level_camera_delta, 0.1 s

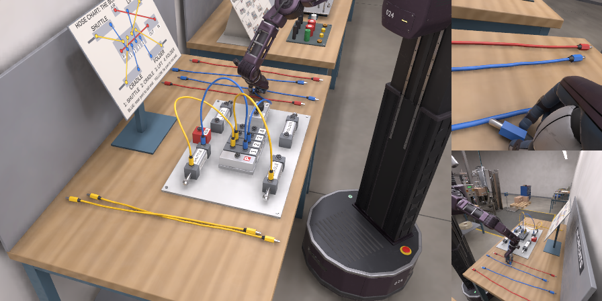R 107 966 1544, -26 92 30, 85 6 53, 5, tips 12 27 105, 13 53 105, 5 36 62, -8 34 56, -18 33 50. Base. Camera 1839, 0 64 77, 100 1 0

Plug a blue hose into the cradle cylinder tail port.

R497505501500500501495t502522491i504478491m500500497r500500497l500500498 B500500500
